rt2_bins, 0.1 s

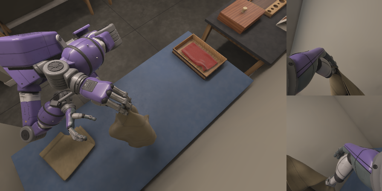R 517 -79 393, 82 55 -18, 58 -79 20, 79, tips 15 0 124, 21 94 125, 4 94 125, -13 94 121. L 636 87 644, 65 36 -67, -58 -33 -75, 0, tips 11 -50 120, 22 -56 125, 3 -60 127, -13 -52 122. Base. Camera 778 65 1059, -32 22 -92, 62 78 -3

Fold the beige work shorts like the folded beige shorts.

0 128 128 128 128 128 128 46 128 128 128 128 128 128 128 128 128 128 128 128 128 128 128 128 128 128 254 128 128 128 128 128 128 128 128 128 128 128 128 128 128 128
